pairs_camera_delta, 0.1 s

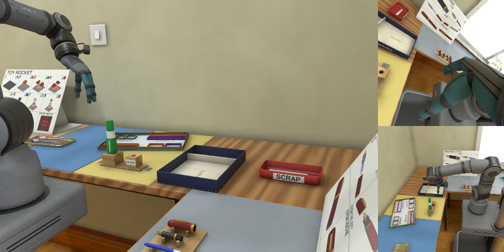R -286 -80 921, 4 97 25, 64 16 -75, 81, tips 12 -11 103, 18 89 104, 3 89 105. Base. Camera 1117, -4 -97 -25

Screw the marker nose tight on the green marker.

done
